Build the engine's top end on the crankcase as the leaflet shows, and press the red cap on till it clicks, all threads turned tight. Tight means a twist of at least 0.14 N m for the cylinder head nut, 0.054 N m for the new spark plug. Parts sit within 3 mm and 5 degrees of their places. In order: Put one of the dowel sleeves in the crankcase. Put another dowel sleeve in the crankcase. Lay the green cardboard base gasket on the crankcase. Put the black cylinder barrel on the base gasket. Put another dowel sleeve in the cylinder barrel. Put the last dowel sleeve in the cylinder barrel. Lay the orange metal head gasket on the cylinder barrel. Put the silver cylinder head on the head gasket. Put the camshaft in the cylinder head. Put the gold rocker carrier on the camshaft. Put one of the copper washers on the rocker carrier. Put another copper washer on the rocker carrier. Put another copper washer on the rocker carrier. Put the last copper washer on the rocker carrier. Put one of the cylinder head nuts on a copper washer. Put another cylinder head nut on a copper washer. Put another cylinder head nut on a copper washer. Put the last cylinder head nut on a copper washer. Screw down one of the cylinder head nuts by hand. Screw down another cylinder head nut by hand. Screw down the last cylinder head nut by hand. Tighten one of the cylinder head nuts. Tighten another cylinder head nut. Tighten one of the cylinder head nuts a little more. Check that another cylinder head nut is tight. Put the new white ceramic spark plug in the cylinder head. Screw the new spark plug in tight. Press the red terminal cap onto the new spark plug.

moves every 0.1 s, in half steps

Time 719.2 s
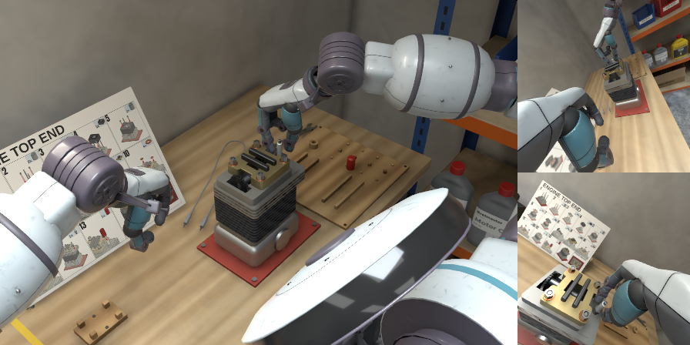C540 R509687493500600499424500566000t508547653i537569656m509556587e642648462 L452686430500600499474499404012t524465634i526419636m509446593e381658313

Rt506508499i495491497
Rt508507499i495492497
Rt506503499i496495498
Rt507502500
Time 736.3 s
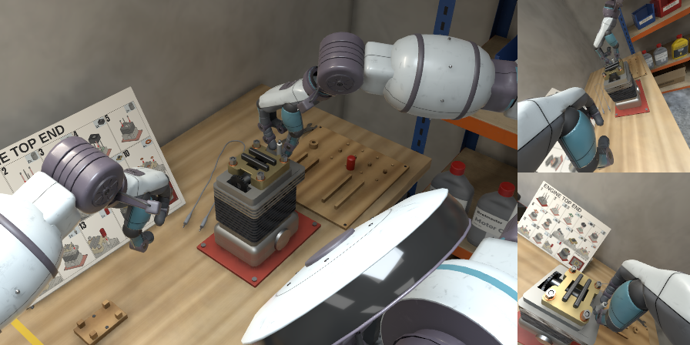C540 R509687492500600499424501565005t522540653i524575655m509554593e642648462 L451686430500600499474499404012t524465634i526419636m509446593e381658313

hold
hold
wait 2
R500502500500486500500
R500502500500474500500
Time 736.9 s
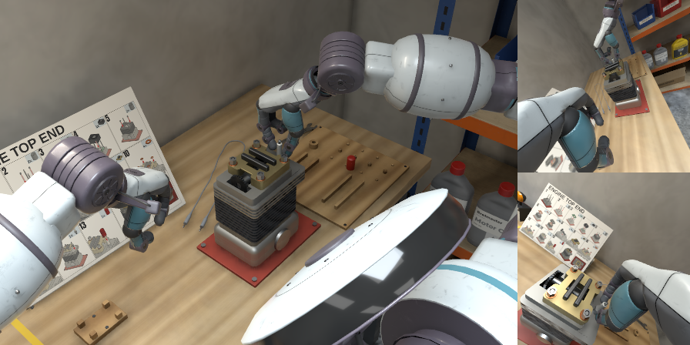C540 R509687492500600500422501563005t522540653i524576655m509554593e642649462 L451686429500600499474499404012t524465634i526419636m509446593e381658313

R500502502498470500500
R500500500498470500500
R500500500500470500500
R500500500500470500500
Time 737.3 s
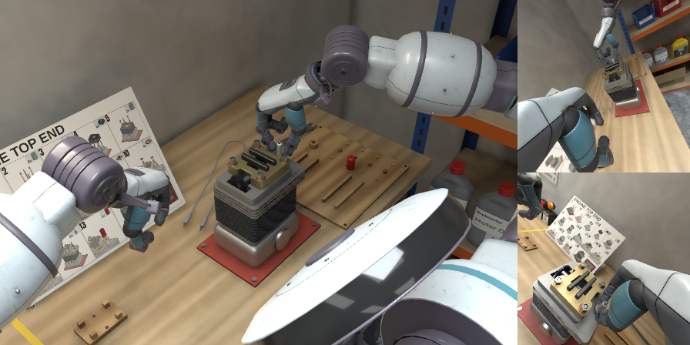C540 R509688492501600499409501542005t522540653i524576655m509554593e643651462 L451686430500600499474499404012t524465634i526419636m509446593e381658313

R500500500500470500500
R498500500500472500500
R498500500500482500500
hold
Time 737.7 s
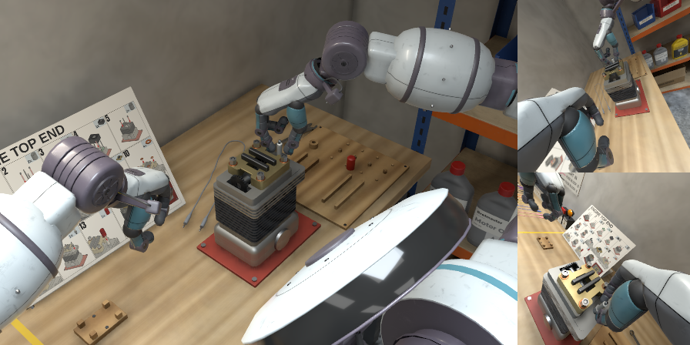C540 R509688492501600500404501527005t522540653i524576655m509554593e643651462 L451686430500600499474499404012t524465634i526419636m509446593e381658313

hold
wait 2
Rt500504500i500498500
Rt500506500i500496501
hold
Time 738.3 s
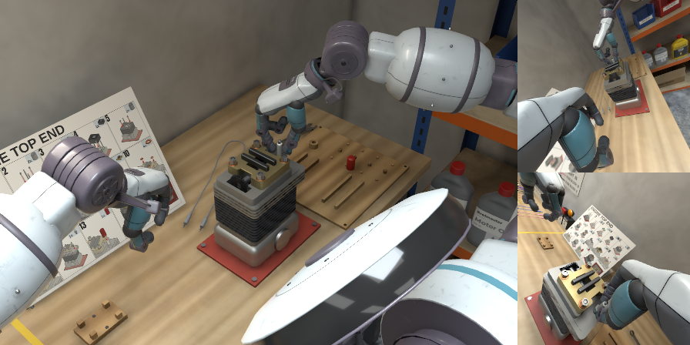C540 R509688492501600499404501527000t522543654i524574655m509554593e643651462 L451686430500600499474499404012t524465634i526419636m509446593e381658313

Rt499505500i500495500
Rt500500499i501495500
R500500500t500508497i501491497m500500499
Rt502515495i503484494m500500496
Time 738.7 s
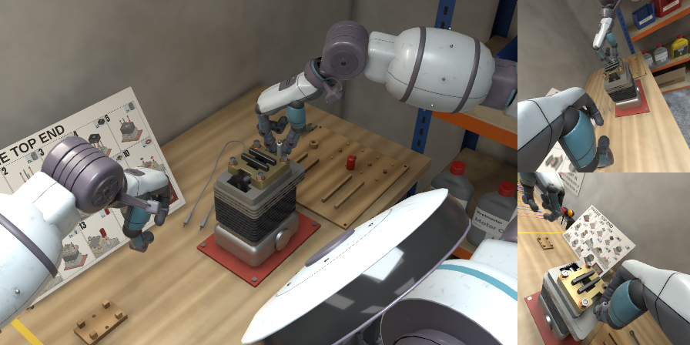C540 R509688492501600499404501527000t521544653i524571656m509554592e643651462 L451686430500600499474499404012t524465634i526419636m509446593e381658313

Rt502521493i503479491
Rm500500496
Rm500500496
Rm500500496
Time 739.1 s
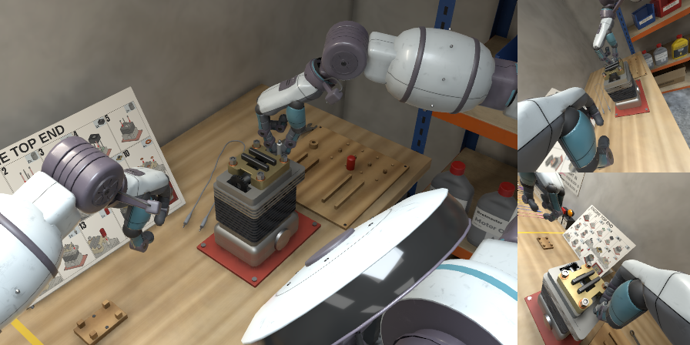C540 R509688492501600499404501527000t521546653i524570655m509554587e643651462 L451686430500600499474499404012t524465634i526419636m509446593e381658313

Rm500500496
hold
Ri504480492m500500496
hold
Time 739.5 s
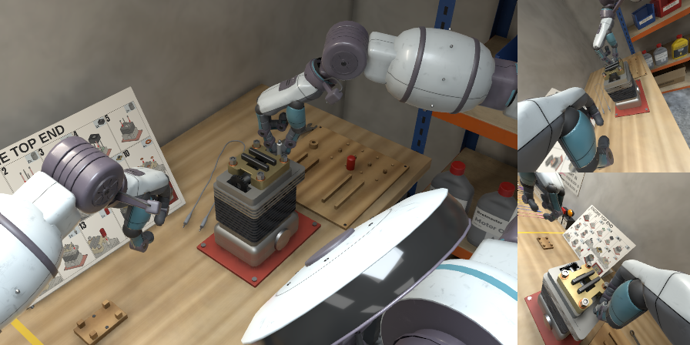C540 R509688492501600499404501527000t521546653i525570655m509554582e643651462 L451686430500600499474499404012t524465634i526419636m509446593e381658313

Rm500500497
Rm500501498
hold
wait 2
R500498498498506500500
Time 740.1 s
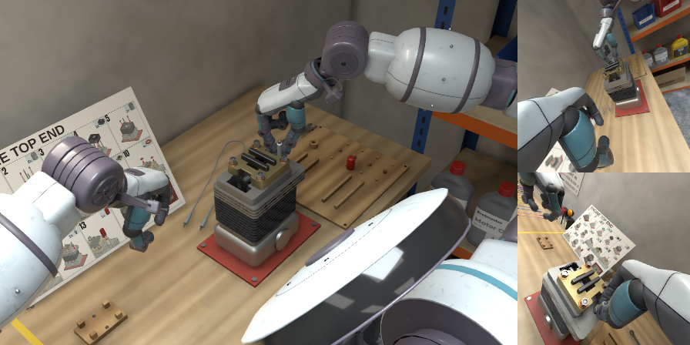C540 R509688492501600499404501527000t522546653i526570655m509555580e643651462 L451686430500600499474499404012t524465634i526419636m509446593e381658313

R500498498498520500500
R502498498500530500500
R502498498502534500500t503520493m500501499
R500500498500536500500
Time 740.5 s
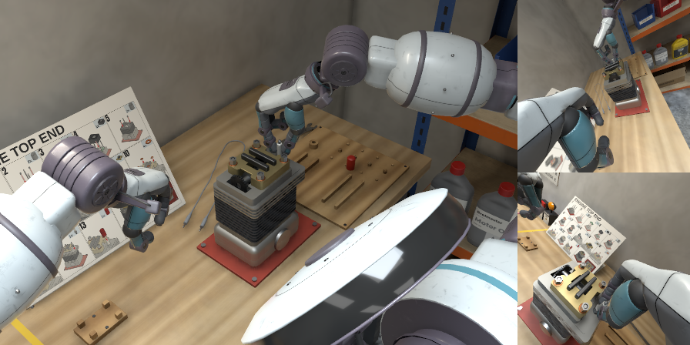C540 R509688492501600499410501544000t520546653i526570655m509555579e643651462 L451686430500600499474499404012t524465634i526419636m509446593e381658313

R500500498500536500500
R500498500500534500500t506520493
R500498500500534500500
R500500500500536498500t507517495i501483494
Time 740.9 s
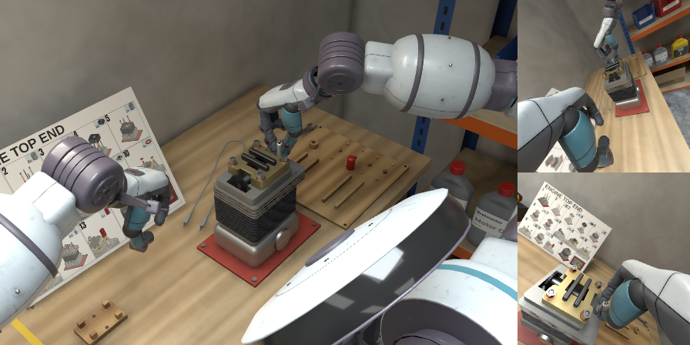C540 R509688492500600498426501567000t519546653i526570655m509556579e642648462 L451686430500600499474499404012t524465634i526419636m509446593e381658313

R500500498502536498500t507511497i500489496e487476504
R500500498502534500500t507509497i500492497
R500500500500534500500t508510497i501491497
R500500500500534498500t508513496i501489496
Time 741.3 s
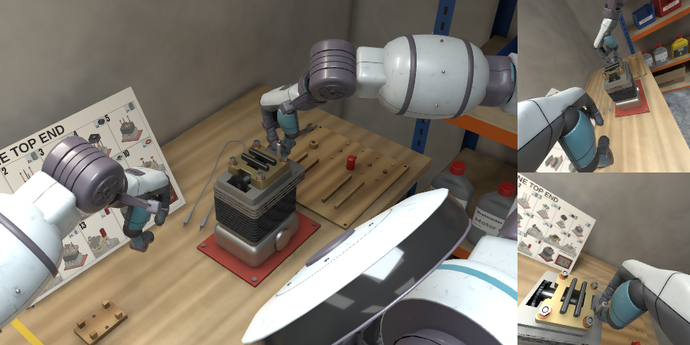C540 R509688492500600499445501583000t519545653i525570655m509556579e640643462 L452686430500600499474499404012t524465634i526419636m509446593e381658313

R500500498500536498500t509514496i502487496
R497500496500528500500t508516495i502485495
Rt509518494i503484494
Rt509520493i503482493
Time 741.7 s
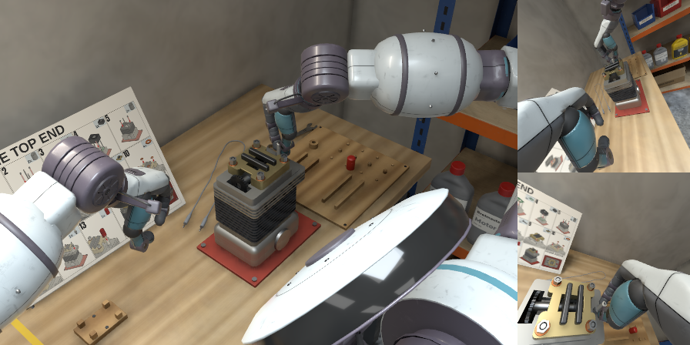C540 R509688492500600499458501591000t519546653i525569655m509556579e637638463 L452686430500600499474499404012t524465634i526419636m509446593e381658313

Rt510520493
hold
R498500500500500500500
hold
R498500498
R498500498
Rt507512496i502490496
Rt501502500i500498500
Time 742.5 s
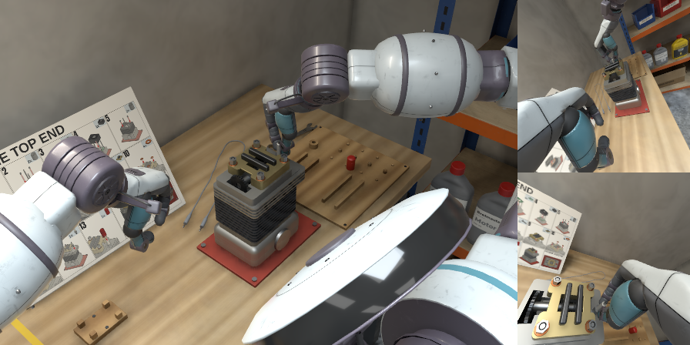C540 R509688493500600499458501591000t519546653i525569655m509556579e637638463 L452686430500600499474499404012t524465634i526419636m509446593e381658313

Rt500499500i500501500
hold
Rt501499500i500500499
Ri500501500
Rt501496500i499504500
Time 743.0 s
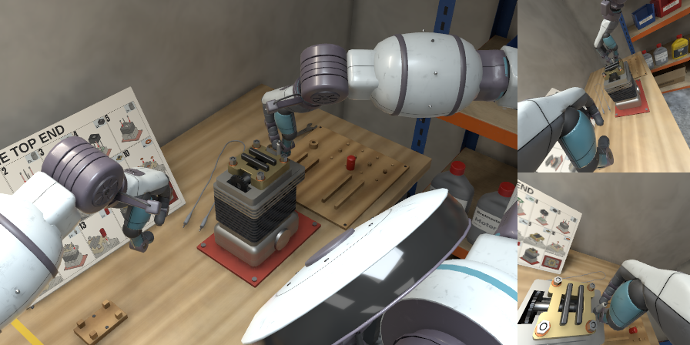C540 R509688492500600499458501591000t518543653i525571655m509556579e636638463 L451686430500600499474499404012t524465634i526419636m509446593e381658313

Rt501496500i499504500
hold
Rt502499500i500502500m500501504
Rm500498508
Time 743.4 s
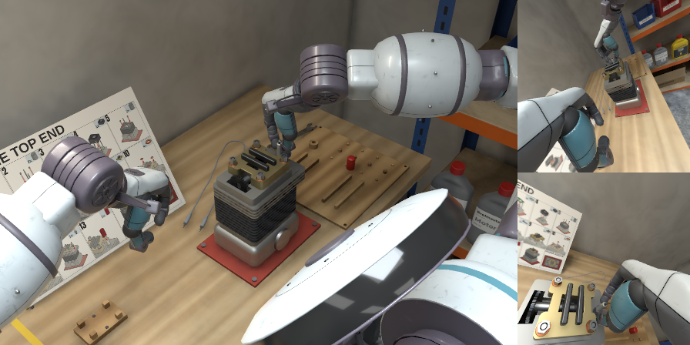C540 R509688492500600499458501591006t519540653i524575655m509556579e636638463 L451686430500600499474499404012t524465634i526419636m509446593e381658313

Rt502500500i500501500m500496508
Rm500499507
Rm500502505
Rm500502504
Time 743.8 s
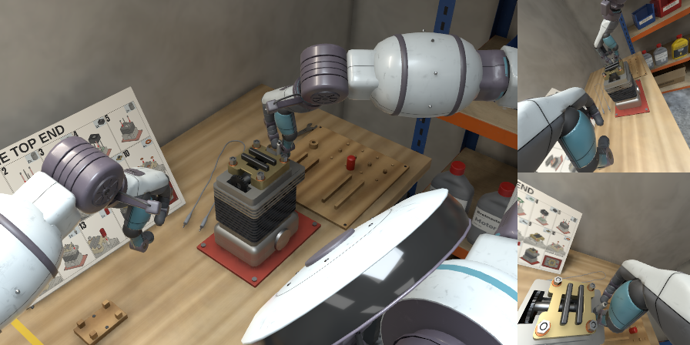C540 R509688492500600499458501591005t521540653i524576655m509555589e636638463 L451686430500600499474499404012t524465634i526419636m509446593e381658313

R500500500500494500500
R498498498500482500500m500499503
R498496498500470500500
R500494500500464500500
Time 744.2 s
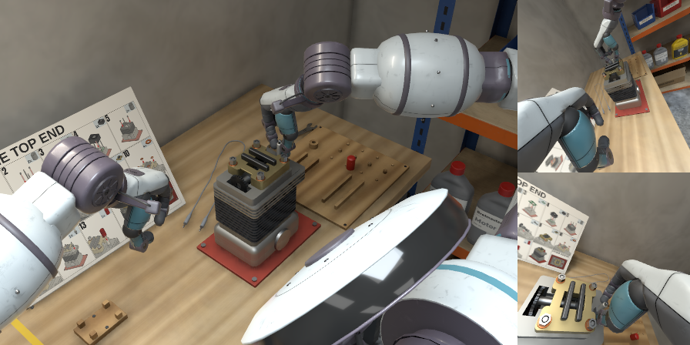C540 R509687492500600499448501585005t521540653i524576655m509555593e638640462 L451686430500600499474499404012t524465634i526419636m509446593e381658313

R500496502500464500500
R500496502500464500500
R500496500500464500500
R500496500500464502500
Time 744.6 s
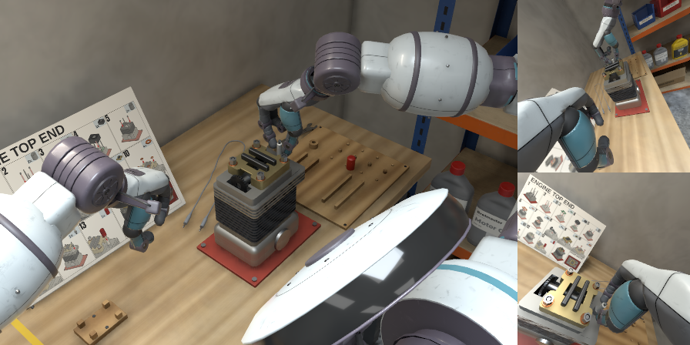C540 R509687492501600499428501569005t521540653i524576655m509554593e641646462 L451686430500600499474499404012t524465634i526419636m509446593e381658313

R500496502500470502500
R500498502498482500500
hold
R500500498500500500500
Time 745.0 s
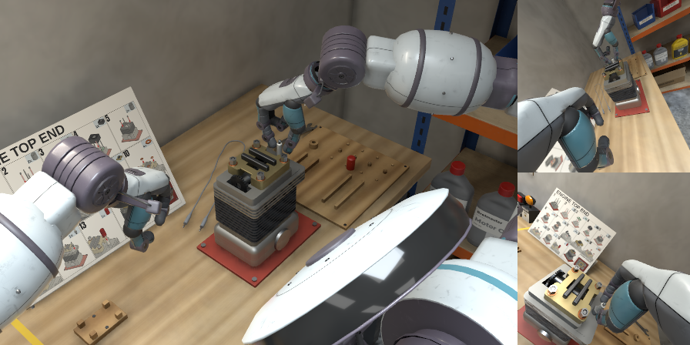C540 R509686492501600499418501558005t521540653i524576655m509554593e642648462 L452686430500600499474499404012t524465634i526419636m509446593e381658313

hold
R500500500
Rt500502500i500498500
Rt500504500i500495500
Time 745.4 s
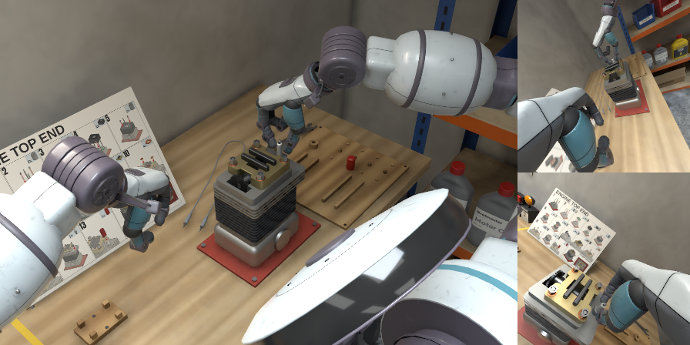C540 R509686492501600499419501558004t521541653i524575655m509554593e643648462 L452686430500600499474499404012t524465634i526419636m509446593e381658313

hold
Rt500504500i500495500
Rt500499500i500495500
Rt501503499i501496499m500500499
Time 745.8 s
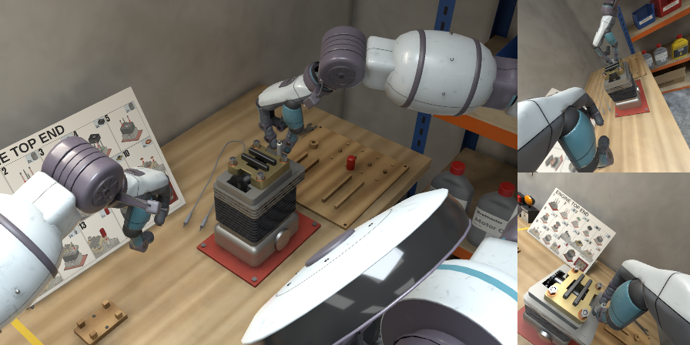C540 R509686492501600499419501558000t521543653i524571656m509554593e643648462 L451686430500600499474499404012t524465634i526419636m509446593e381658313

Rt501508497i501491496m500500496
Rt502514496i503487495
Ri502488495m500500496
Ri502488496m500500496
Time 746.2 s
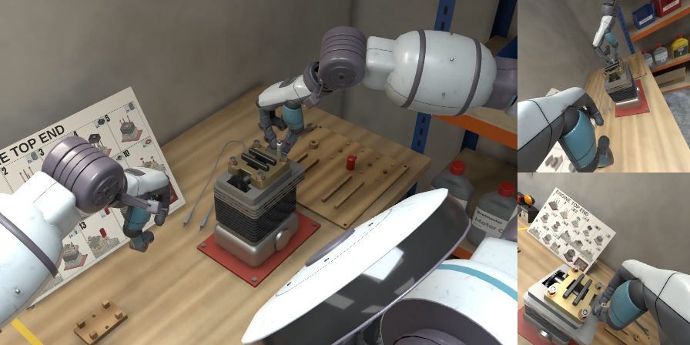C540 R509686492501600499419501558000t521545652i525570655m509555589e643648462 L452686430500600499474499404012t524465634i526419636m509446593e381658313

Rm500500496
Rm500500496
R500500500m500500496
hold
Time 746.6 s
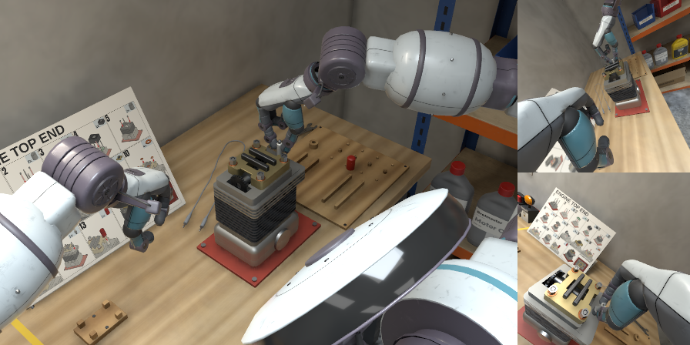C540 R509686492501600499419501558000t521545653i524570655m509555583e643648462 L452686430500600499474499404012t524465634i526419636m509446593e381658313

Rm500500496
hold
hold
Rm500501498
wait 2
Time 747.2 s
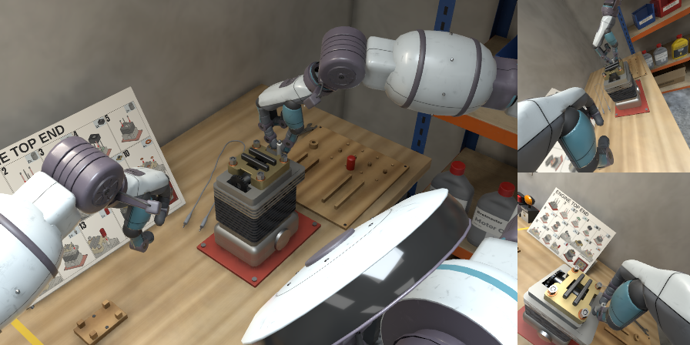C540 R509686492501600499419501558000t521545653i524571655m509556579e643648462 L451686430500600499474499404012t524465634i526419636m509446593e381658313

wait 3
Rt502510497i502490497m500500501
Rt500497500i501503500m500500503
Rt499495500i501505500
Rt495497500i504503500m500500503
Rt490501500i508499500m500500503
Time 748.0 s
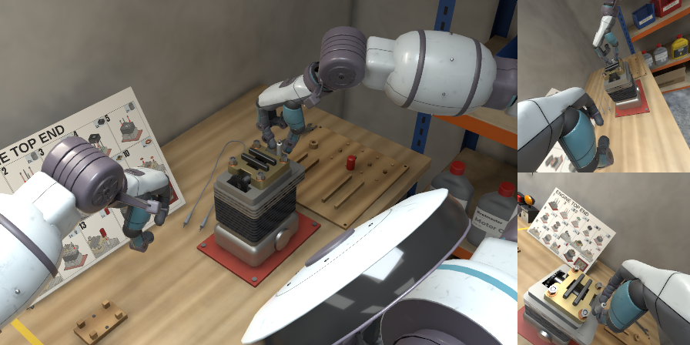C540 R509686492501600499419501558004t518541653i527574655m509556582e643648462 L451686430500600499474499404012t524465634i526419636m509446593e381658313

Rt488506500i510495500
Rt492508500i508493500m500500502
Rt499509500i502492499m500500502
Rt508511499i497490498
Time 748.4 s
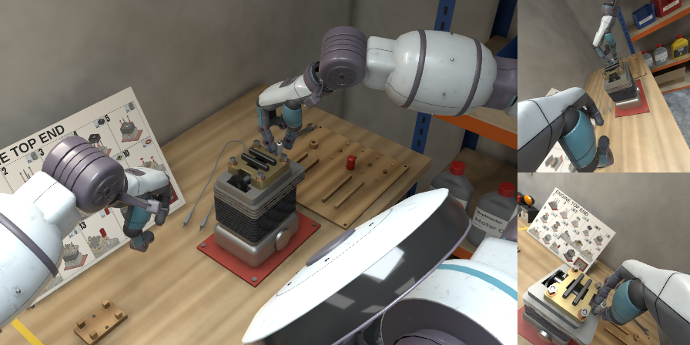C540 R509686492501600499419501558000t510550653i536567655m509556585e643648462 L452686430500600499474499404012t524465634i526419636m509446593e381658313

Rt512512498i494487496
Rt513506499i495491497m500500501
hold
Rt512506498
Rt513508497i497491495m500500501
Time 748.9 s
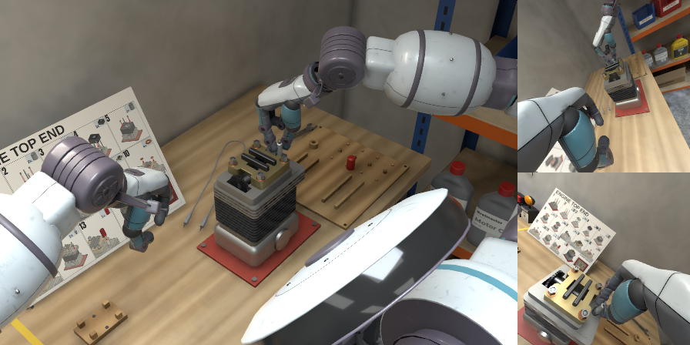C540 R509686492500600499419501558000t513551653i532566655m509556586e643648462 L451686430500600499474499404012t524465634i526419636m509446593e381658313

Ri496490495
Rt514509496i496490495
Rt514510496i496489495
Rt515511496
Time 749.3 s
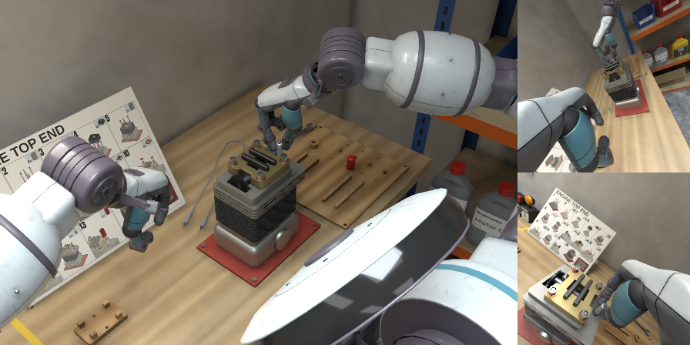C540 R508686492500600499418501558000t512549651i527568654m509556587e642648462 L451686430500600499474499404012t524465634i526419636m509446593e381658313

hold
Rt508495501i499503500
Rt506492501i499506500
Rt505491501i499507500
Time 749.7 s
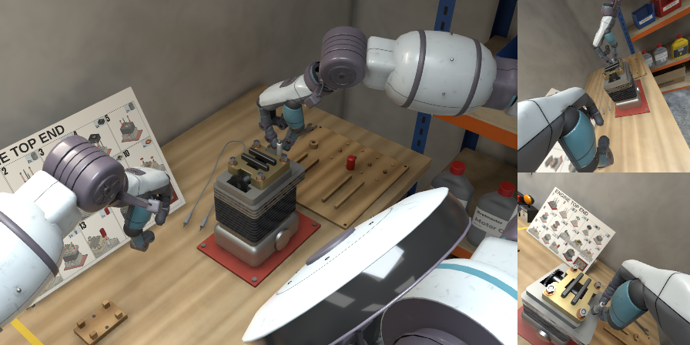C540 R509686493501600499419501558000t519545652i524571654m509556587e643648462 L452686430500600499474499404012t524465634i526419636m509446593e381658313

Rt500495501i502504501
Rt493500500i507500500
Rt489504500i511495500
Rt489507500i510493500
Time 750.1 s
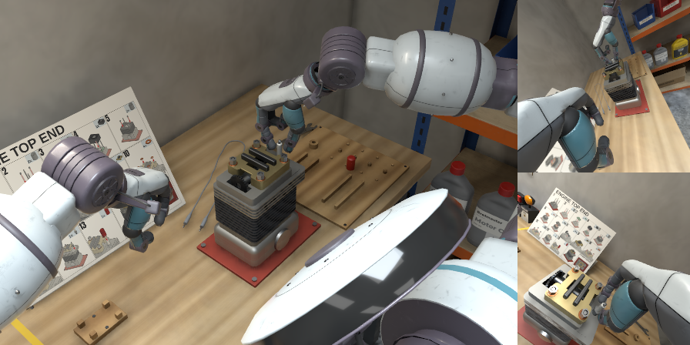C540 R509686492501600499419501558002t514542652i531573655m509556587e643648462 L451686430500600499474499404012t524465634i526419636m509446593e381658313

Rt495508500i505493500
Rt504510499i499491498
Rt511513498i495488496
Rt512512498i494487496
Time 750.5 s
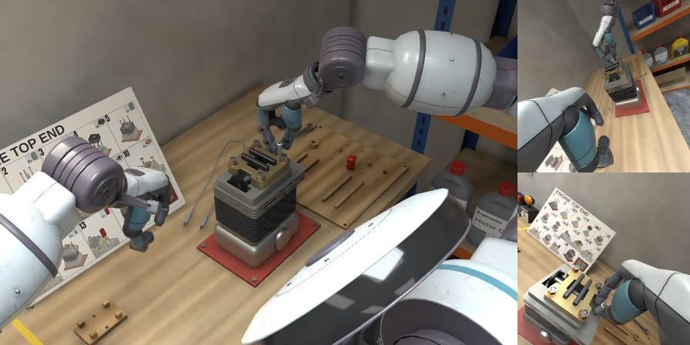C540 R509686492501600499419501558000t512551652i534565654m509556587e643648462 L451686429500600499474499404012t524465634i526419636m509446593e381658313

Rt512506499i496492497
Ri497492497
Rt512507498
Ri497491496
Rt513509497
Ri496490496
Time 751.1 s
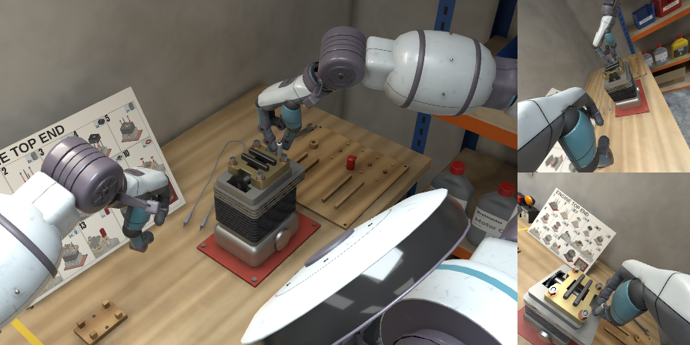C540 R508686492500600499419501558000t512550652i531567655m509556587e643648462 L451686429500600499474499404012t524465634i526419636m509446593e381658313

Rt514510497
Rt514510497
hold
Rt508507498i501492496
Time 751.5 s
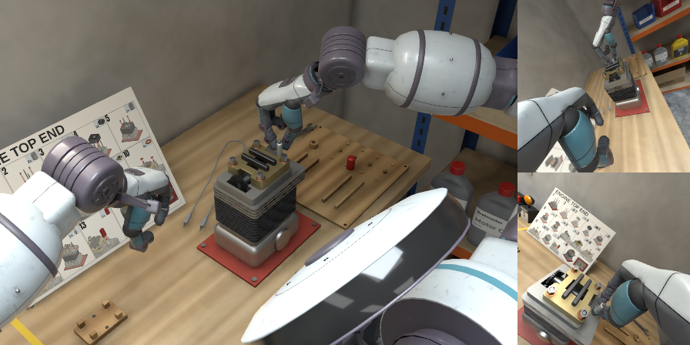C540 R509686493500600499419501558000t515550652i527568655m509556587e643648462 L451686430500600499474499404012t524465634i526419636m509446593e381658313

Rt504497500i501501498
Rt502492501i501506500
Rt503492501
Rt503494501i499504501
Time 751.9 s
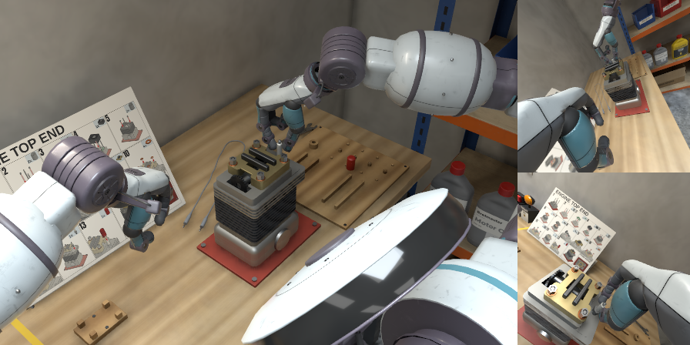C540 R509686492501600499419501558001t516543652i528573655m509556587e643648462 L452686430500600499474499404012t524465634i526419636m509446593e381658313

Rt503497500i498502500
Rt503498500i497501500
Rt499500500i500499500
Rt501500500i498500500m500499503
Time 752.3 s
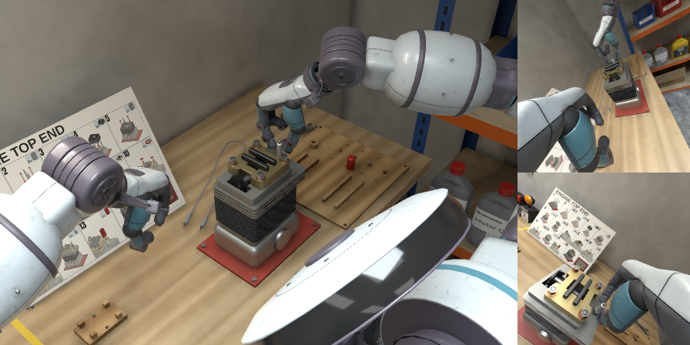C540 R509686492501600499419501558005t519540653i526575655m509556587e643648462 L451686430500600499474499404012t524465634i526419636m509446593e381658313

Rt502500501i498501500m500499506
hold
Rt502503500i500497500
Rt501505500i500495500
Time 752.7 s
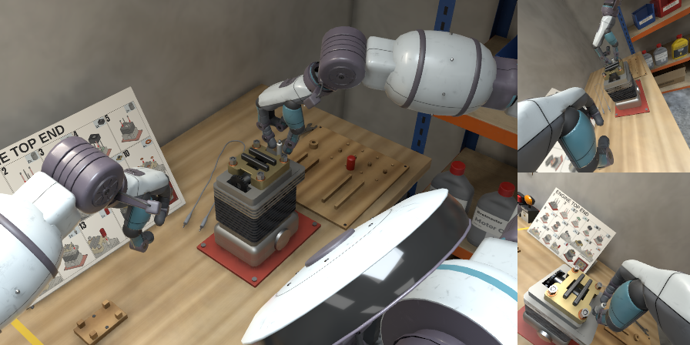C540 R509686492501600499419501558004t521541653i524575655m509555593e643648462 L451686430500600499474499404012t524465634i526419636m509446593e381658313

Rt500505500i500495500
Rt500504500i500495500
Rt501505498i501494498
Rt502516494i503483493m500500497
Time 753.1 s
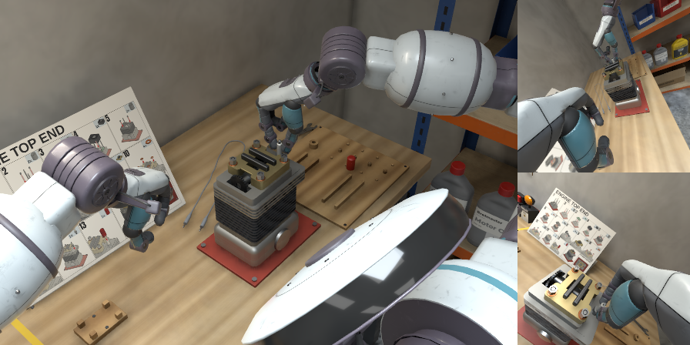C540 R509686492501600499419501558000t521544654i524571656m509555593e643648462 L452686429500600499474499404012t524465634i526419636m509446593e381658313

Rt503527489i505473488m500499496
Rt504530487i506471486
Rm500500496
Rm500500496
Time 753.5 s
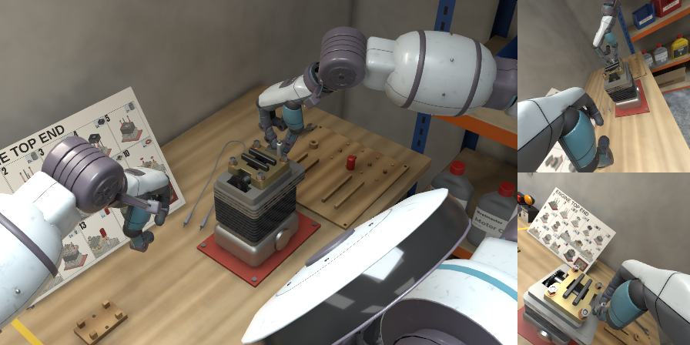C540 R509686492501600499419501558000t521546652i524570654m509554589e643648462 L452686430500600499474499404012t524465634i526419636m509446593e381658313

Rm500500496
Rm500500496
hold
Rm500500496
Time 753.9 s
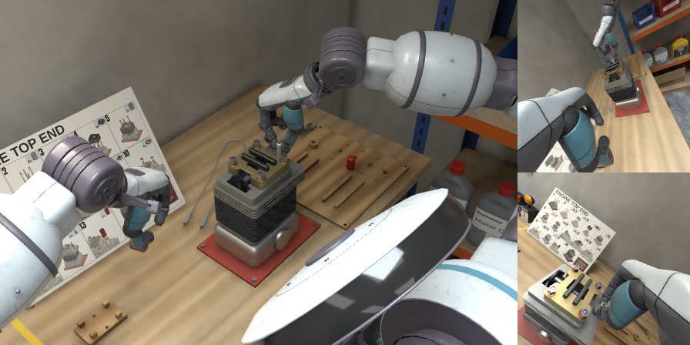C540 R509686492501600499419501558000t521546652i524570654m509554583e643648462 L452686430500600499474499404012t524465634i526419636m509446593e381658313

hold
Rm500501497
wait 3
Rm500501499
hold
hold
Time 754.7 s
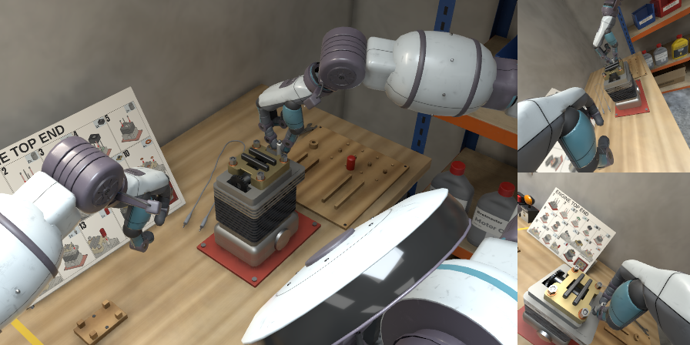C540 R509686492500600499419501558000t521546652i524570654m509556579e643648462 L452686430500600499474499404012t524465634i526419636m509446593e381658313

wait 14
R500498500500504500500
R500498498500508500500
R500498498500508500500
R500498498500508498500
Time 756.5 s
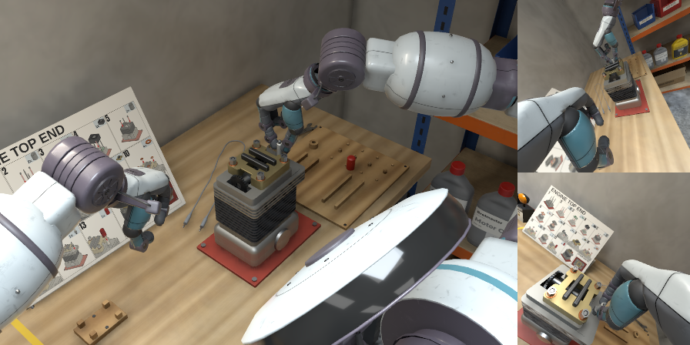C540 R509686492500600499421501561000t521546652i524570654m509556579e643648462 L451686430500600499474499404012t524465634i526419636m509446593e381658313

R500498500500508498500
R500498500500508500500
R500498500500508500500
R500498498500508500500
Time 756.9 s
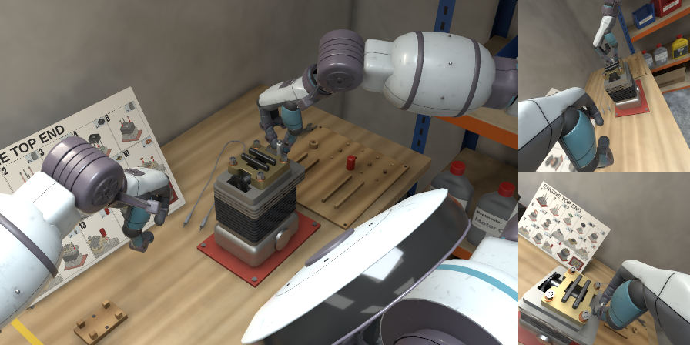C540 R509686492501600499425501566000t521546652i524570654m509556579e642646462 L451686430500600499474499404012t524465634i526419636m509446593e381658313

R500498498500508500500
R500498500500508500500
R500498500500508500500
R500498498500508500500
